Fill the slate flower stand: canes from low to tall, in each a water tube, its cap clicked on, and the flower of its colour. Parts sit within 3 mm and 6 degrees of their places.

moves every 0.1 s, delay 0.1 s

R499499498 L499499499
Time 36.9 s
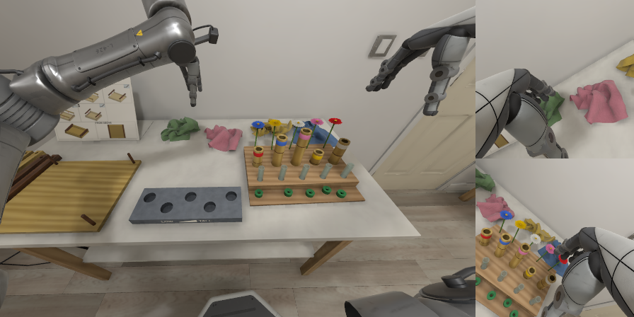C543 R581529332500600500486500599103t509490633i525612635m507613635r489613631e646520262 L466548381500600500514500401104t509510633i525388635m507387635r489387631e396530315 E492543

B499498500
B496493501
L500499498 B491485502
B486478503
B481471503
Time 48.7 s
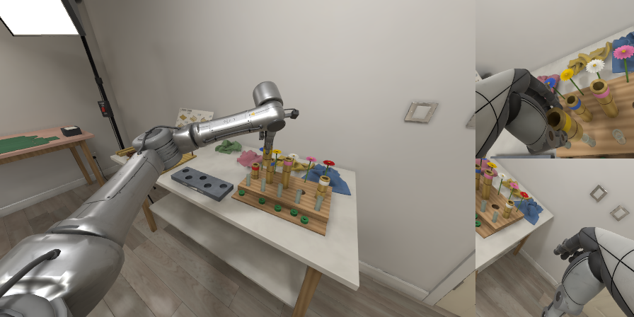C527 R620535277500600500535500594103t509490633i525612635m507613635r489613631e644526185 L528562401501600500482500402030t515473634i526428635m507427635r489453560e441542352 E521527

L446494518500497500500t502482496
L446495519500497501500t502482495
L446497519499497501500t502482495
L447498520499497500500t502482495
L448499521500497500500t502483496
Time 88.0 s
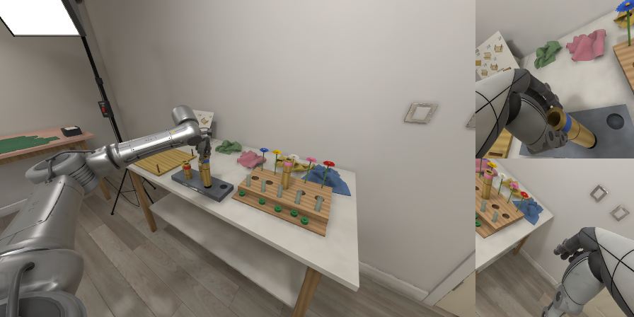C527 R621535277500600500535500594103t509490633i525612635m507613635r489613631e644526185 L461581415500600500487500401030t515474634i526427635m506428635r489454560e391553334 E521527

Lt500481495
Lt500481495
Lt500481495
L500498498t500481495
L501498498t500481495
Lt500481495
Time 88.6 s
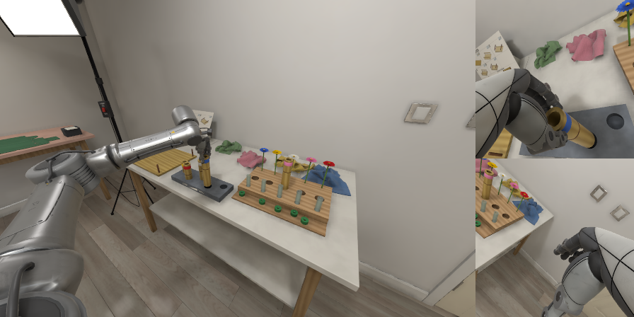C527 R621535277500600500535500594103t509490633i525612635m507613635r489613631e644526185 L461581415500600500487500401030t515474634i526427635m506428635r489454560e391553334 E521527

Lt500481495
Lt500481495
Lt500481495
L499501500t500481495
L499506500499500500500t500481495
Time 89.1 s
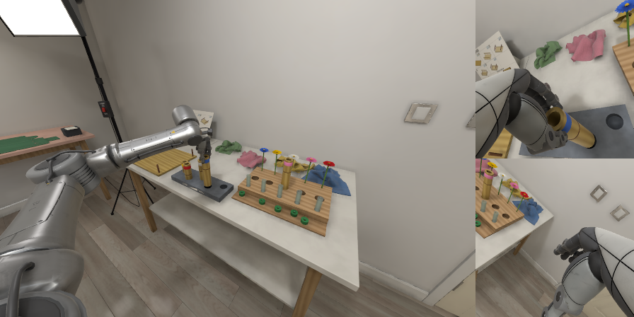C527 R621535277500600500535500594103t509490633i525612635m507613635r489613631e644526185 L461581415500600500487500401030t515474634i526427635m506428635r489454560e391553334 E521527

L499510500t500481495
L499513500t500481495
L499513500t500481495e499503499
L500512499t500481495
L499507498t500481495
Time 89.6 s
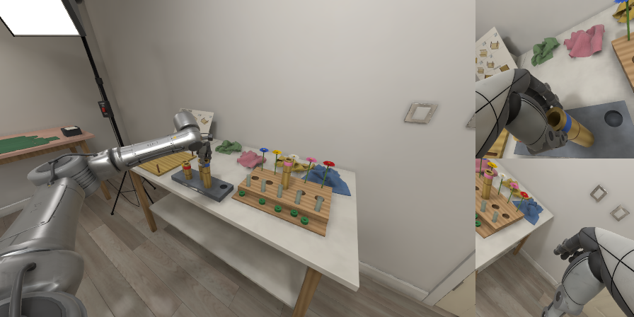C527 R621535277500600500535500594103t509490633i525612635m507613635r489613631e644526185 L461587415500600499487499401030t515474634i526427635m506428635r489454560e391555334 E521527

L500503499t500481495
Lt500481495
Lt500481495
Lt500481495
L499499499t500490498i499505499m500504499
Lt500500501i500501500m500501500
Lt500501500i500499500m500499500
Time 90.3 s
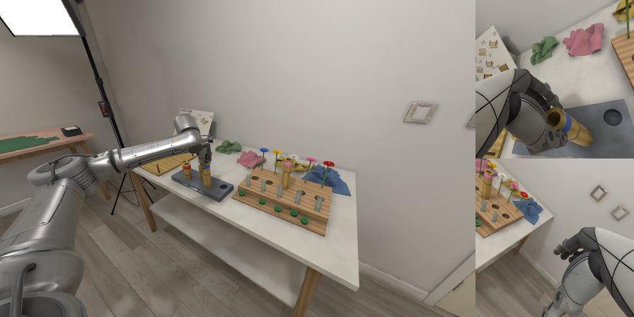C527 R621535277500600500535500594103t509490633i525612635m507613635r489613631e644526185 L461588416500600499487499401031t515474634i526427635m506428635r489454560e390556334 E521527

hold
L500499499t500500499i500499500m500499500
Li500499500m500499500
Lt499504500i500495500m500494500
Lt499505500i500494500m500493500r500502505
Lt499504500r500503507
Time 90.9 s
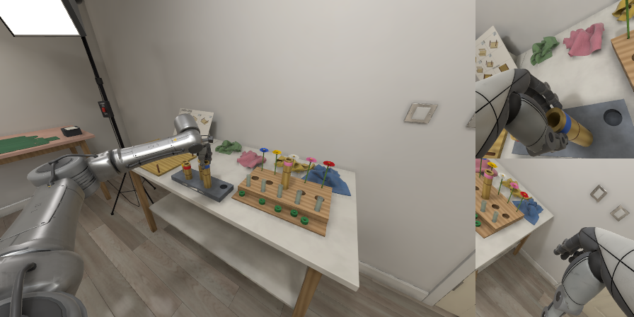C527 R621535277500600500535500594103t509490633i525612635m507613635r489613631e644526185 L461588415500600499487499401039t514478634i526423635m506423636r489454561e390556334 E521527

Lt500501500r500502507
L499495499t500501500i500498500m500498500r500500506
L499488499t499503500i499495500m500495500r500500504
L501480499
L504474498i500497500
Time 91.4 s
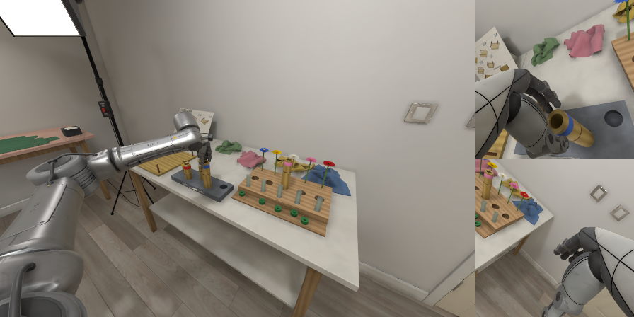C527 R621535277500600500535500594103t509490633i525612635m507613635r489613631e644526185 L461585415500600499487499401050t513482634i526416636m506416636r489457571e391555334 E521527

L515472497500501500500
L530474496500503500500
L544480495500506500500
L552486495501510500500
L555491495501513500500
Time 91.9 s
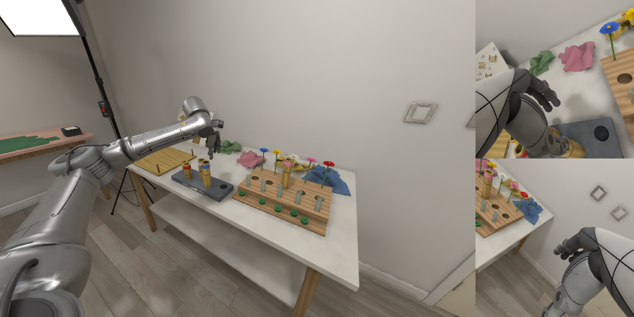C527 R621535277500600500535500594103t509490633i525612635m507613635r489613631e644526185 L478573414500600499478499402053t513483634i526415635m506415636r489457571e403551341 E521527

L556493495500514499500
L556495496500514499500e539498516
L557497496501514499500
L557499496501513500500
L556500496501511499500
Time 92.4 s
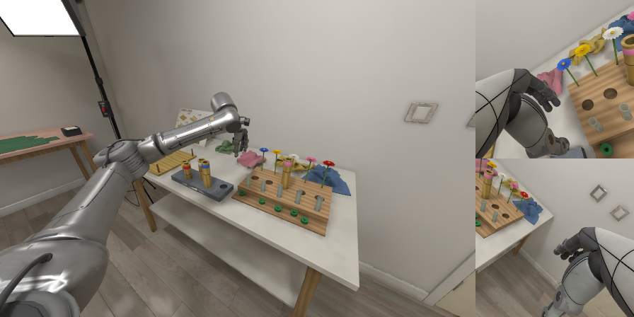C527 R621535277500600500535500594103t509490633i525612635m507613635r489613631e644526185 L505571412500600499457499410053t513483634i526415635m506415636r489457571e418551348 E521527

L556500497501508499500
L556500497
L556501497
L556501497
L554500496e551494499
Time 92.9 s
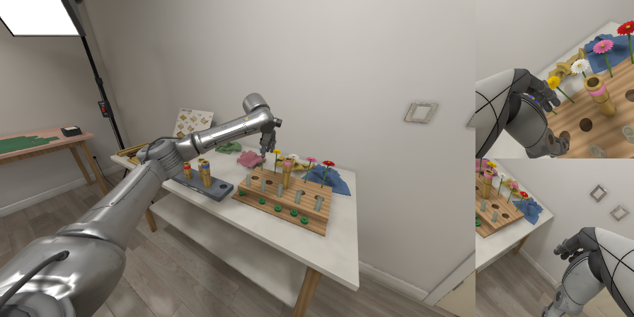C527 R620535277500600500535500594103t509490633i525612635m507613635r489613631e644526185 L535571411500600499448499414053t513483634i526415635m506415636r489457571e443551353 E521527

L550500496
L540501497
L526503497
L512503499
L503502499
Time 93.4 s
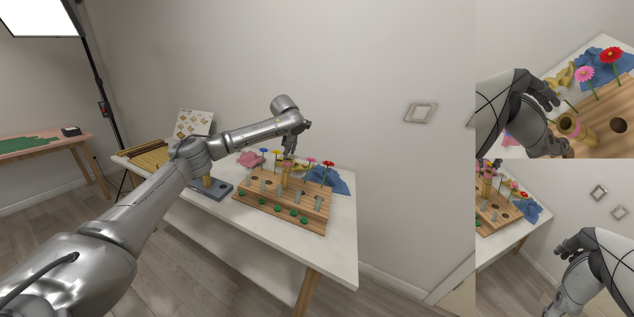C527 R620535277500600500535500594103t509490633i525612635m507613635r489613631e643526185 L556573410500600500449500414053t513483634i526415635m506415636r489457571e466549351 E521527

hold
hold
hold
hold
L498499500
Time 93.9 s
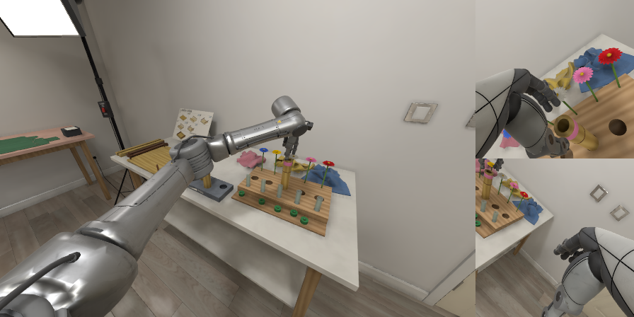C527 R620535277500600500535500594103t509490633i525612635m507613635r489613631e644526185 L557573410500600500449500414053t513483634i526415635m506415636r489457571e466549351 E521527

L497499500
hold
hold
hold
L498503499t501496500i500504500m500504500
L498507499t501494500i500505500m500505500
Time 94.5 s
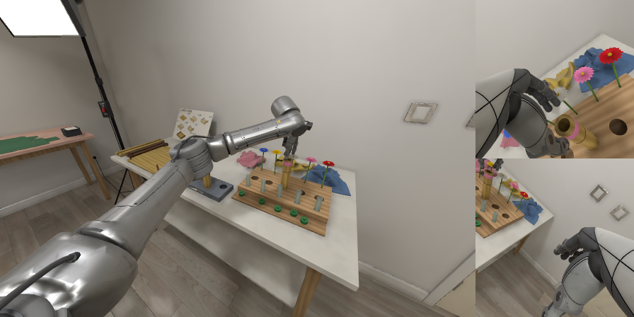C527 R620535277500600500535500594103t509490633i525612635m507613635r489613631e644526185 L557573410500600500449500414053t513483634i526415635m506415636r489457571e466549351 E521527

L499514499i500505500m500505500
L499518499500501500500t501496500i500505500m500505500
L499516499t501497500i500505500m500505500
L499511499t501497500i500505500m500505500
L499504499t501497500i500505500m500505500
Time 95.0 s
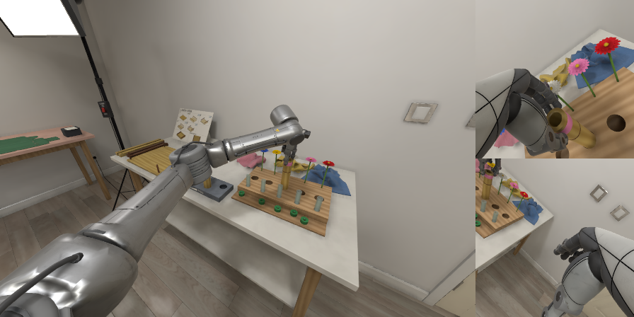C527 R620535277500600500535500594103t509490633i525612635m507613635r489613631e644526184 L557581410500600500448500415037t514476634i526423636m506423636r489457571e465554351 E521527

Lt501496500i500505500m500505500
Lt500501500i500503500m500502500
Lt500494499i499503499m500503499
Lt501486497i499506498m500505497r500500497
Lt502480495i499508498m500508497
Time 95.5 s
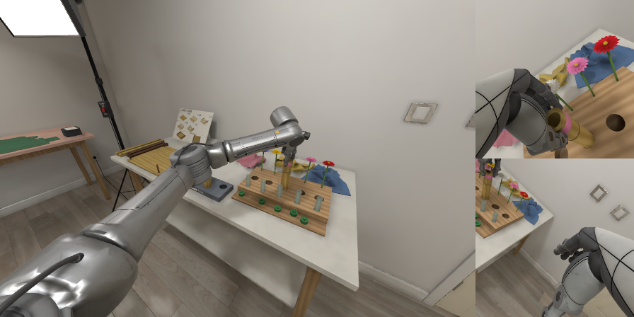C527 R620535277500600500535500594103t509490633i525612635m507613635r489613631e644526185 L557582410500600500448500415032t514476634i526427635m506427636r489457571e465554351 E521527

Lt501481495i499508498r500500497
Lt501481495i499510497m500509497r500500497
Lt501482496r500500497
Lt501482496r500500497
Lt501482496i498509498r500499497
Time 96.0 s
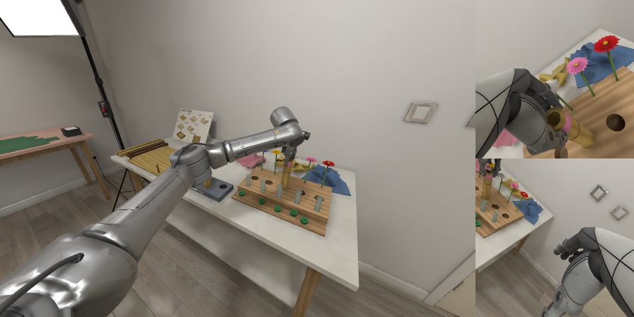C527 R620535277500600500535500594103t509490633i525612635m507613635r489613631e644526185 L557582410500600500448500415030t515474634i526428635m507428635r489457565e465554351 E521527

L498493499t501481495r500499497
L498485499t501481495r500499497
L498473499t501482495r500499498
L496464499t501482495
L486458499t501482495r500498499e498475500
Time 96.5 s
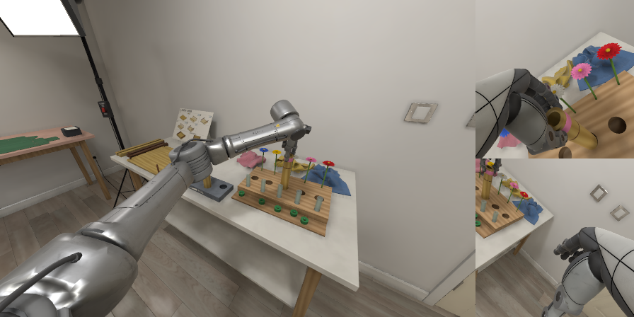C527 R620535277500600500535500594103t509490633i525612635m507613635r489613631e644526184 L556574410500600500448500415030t515474634i526427635m507427635r489455561e465551351 E521527

L475457500500499500500t501482495e488474501
L463460501500498500500t501482495
L456466502500497500500t501482495
L451472503500496500500t501482495
L449478503499495500500t501482495
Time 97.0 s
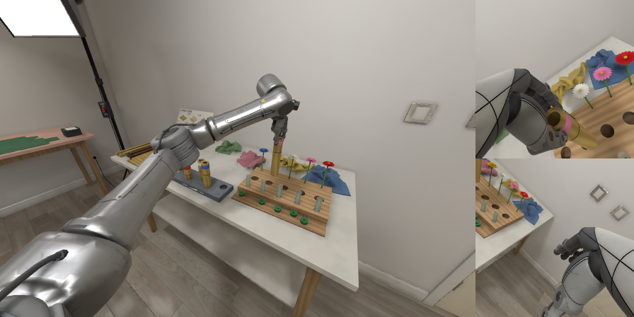C527 R620536277500600500535500594103t509490633i525612635m507613635r489613631e644526185 L538554411500600501452501412030t515473634i526427635m507427635r489453560e452540352 E521527

L447483503499494500500t501482495
L446487503499494501500t501482496e463495497
L445491503500493501500t501482495e460496495
L444495503500493500500t501482495
L444501503499493500500t501482495
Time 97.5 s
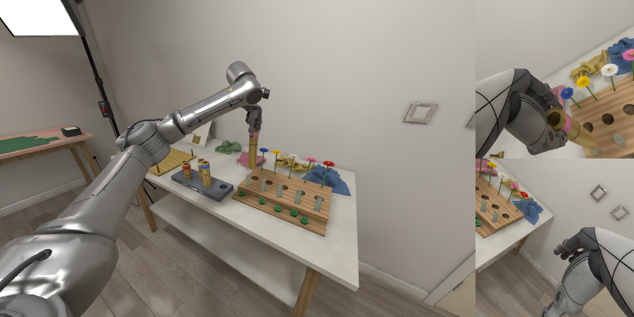C527 R620536277500600500535500594103t509490633i525612635m507613635r489613631e644526185 L514548413500600501461501408030t515474634i526427635m507427635r489453560e435538351 E521527

L445506503499494500500t501482495
L447513503499494500500t501482495
L450519502499494501500t501482495
L458527501500494501500t501482495
L468534500500494500500t501482495
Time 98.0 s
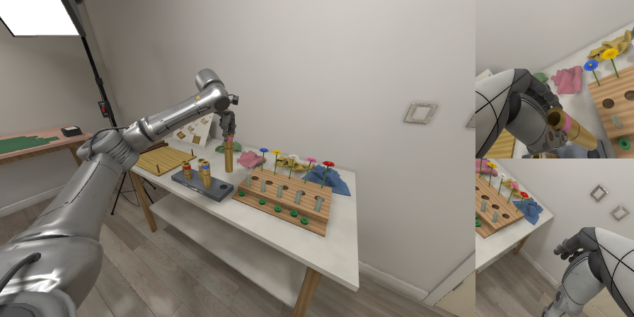C527 R621535277500600500535500594103t509490633i525612635m507613635r489613631e644526185 L485557414500600501472501404030t515473634i526427635m507427635r489453560e410544345 E521527

L482539499499495500500t501482495
L494539498499496500500t500482495e490516496
L500531498t500482495
L500519498t500482495
L500508499t500482495
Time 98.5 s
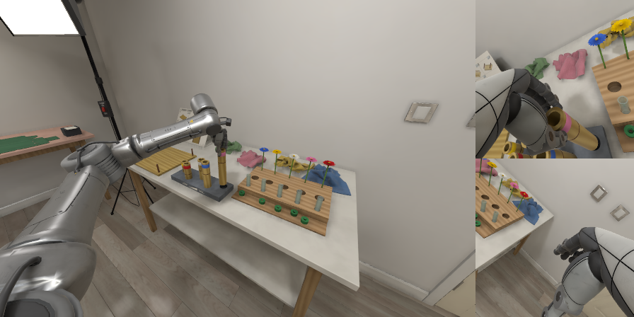C527 R621535277500600500535500594103t509490633i525612635m507613635r489613631e644526184 L481572414500600500478500402030t515473634i526427635m507427635r489453560e404550342 E521527

Lt500482495
Lt500482495
Lt500482495
Lt500482495
Lt500482496
Lt500482496
L500499499t500482495
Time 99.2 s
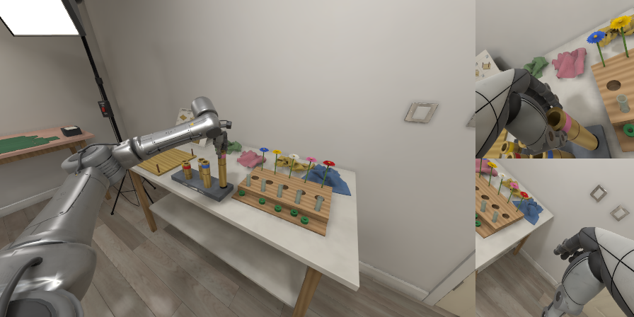C527 R621535277500600500535500594103t509490633i525612635m507613635r489613631e644526185 L481574414500600500478500402030t515474634i526427635m507427635r489453560e404552342 E521527

Lt500482495
Lt500482495
Lt500482495
Lt500482495
L499501499t500482495
L499505499t500482495
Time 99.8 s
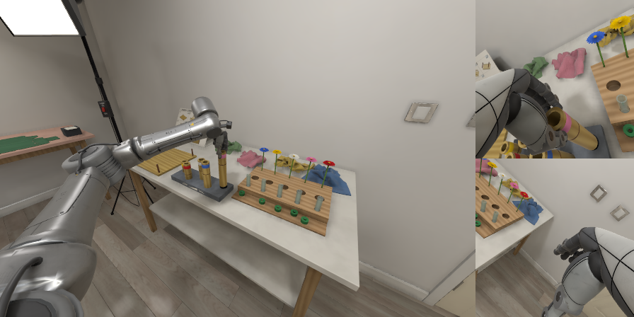C527 R621535277500600500535500594103t509490633i525612635m507613635r489613631e644526185 L481574414500600500478500402030t515473634i526427635m507427635r489453560e404552342 E521527

L499509499501500499500t500482495
L500512499t500482495
L499513499t500482495
L499512499t500482496
L499508499t500482496
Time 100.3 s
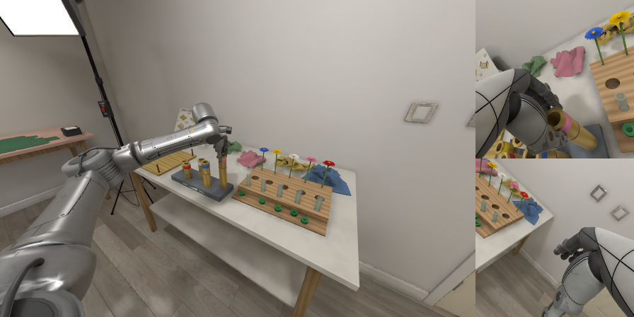C527 R621535277500600500535500594103t509490633i525612635m507613635r489613631e644526185 L481579414501600501478501402030t515473634i526427635m507427635r489453560e403554341 E521527

Lt500482495
Lt500482495
Lt500482495
Lt500482495
Lt500491498i500505499m500504499
Lt500500501i500501500m500501500
L499498499t500501500i500499500m500499500
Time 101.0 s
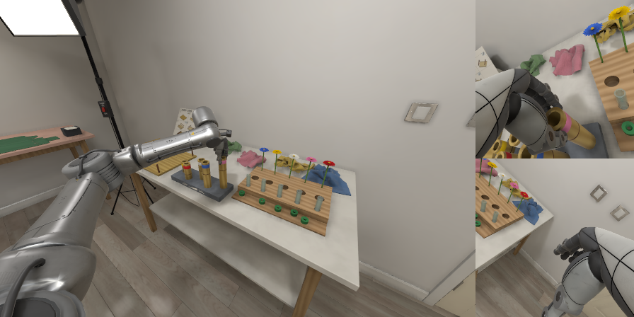C527 R621535277500600500535500594103t509490633i525612635m507613635r489613631e644526185 L481581414501600501478501402031t515474634i526427635m507427635r489453560e402556341 E521527

hold
Lt500500499i500498500m500499500
Lm500499500
Lt499504500i500495500m500494500
Li500495500m500494500r500502505
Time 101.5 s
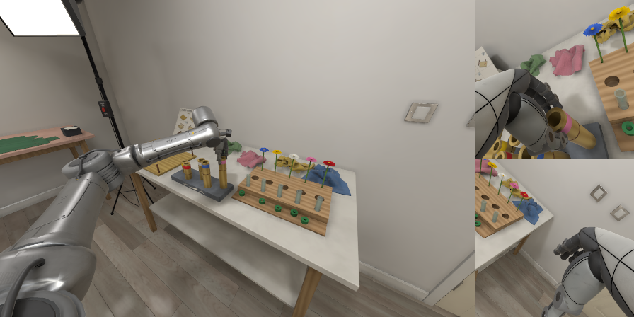C527 R621535277500600500535500594103t509490633i525612635m507613635r489613631e644526185 L481581414501600501478501402035t514476634i526425636m507425636r489453560e402556341 E521527

Lr500503507
Lt500501500r500503507
L500496499t500499500i500501500m500501500r500501507
L500490499t501493499i499504499m500503499r500500504
L500482499t500498500i500502500m500502500
